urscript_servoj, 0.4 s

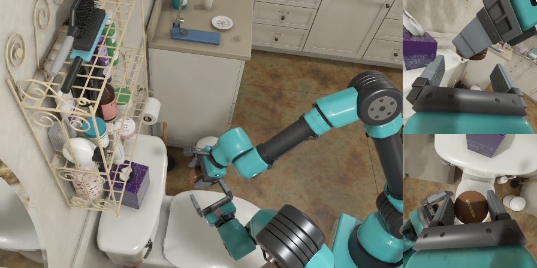R joints -23 34 111 -44 17 20, 658 -28 524, 44 28 -86, 61 -79 5, 65. L joints -20 47 131 -15 -83 -5, 611 -8 486, 81 -58 11, -58 -79 18, 94. Camera 471 542 1560, 19 -56 -81, -91 -42 8
servoj([-0.4016, 0.5885, 1.9297, -0.7616, 0.2941, 0.3443]) # right
rq_move(78) # right
servoj([-0.3484, 0.8238, 2.2882, -0.2704, -1.4440, -0.0918]) # left
rq_move(0) # left

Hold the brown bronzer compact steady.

servoj([-0.4016, 0.5884, 1.9294, -0.7601, 0.2939, 0.3426]) # right
rq_move(94) # right
servoj([-0.3723, 0.8584, 2.1807, -0.2486, -1.3749, -0.0745]) # left
rq_move(38) # left
